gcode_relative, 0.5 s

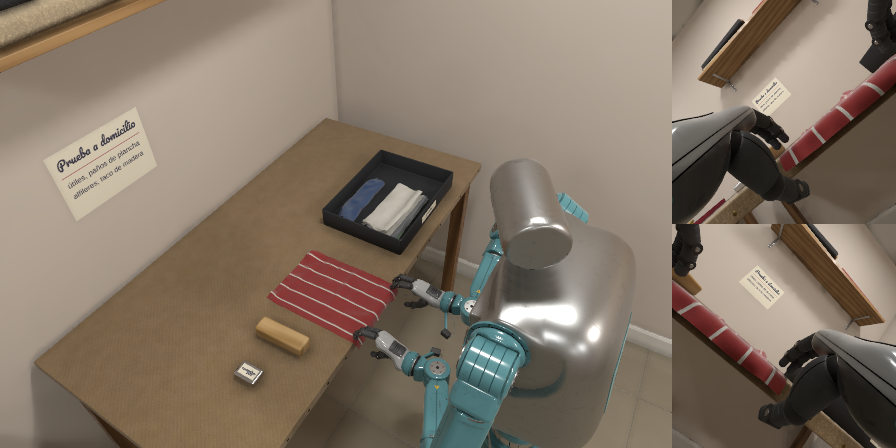R 427 -105 794, 77 0 -64, 64 0 77, 60, tips 15 9 124, 21 84 126, 4 84 125. L 426 101 794, 77 0 -64, -64 0 -77, 60, tips 15 -9 124, 22 -85 125, 4 -85 125. Base. Camera -3 790 2006, 44 -59 -68, -83 -55 -6

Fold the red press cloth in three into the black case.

T1 G91 G1 X22.6 Y1.1 Z-0.4 A0.0 B0.0 C0.0 S60.3
T2 G91 G1 X22.4 Y0.0 Z-0.2 A0.0 B0.0 C0.0 S60.7
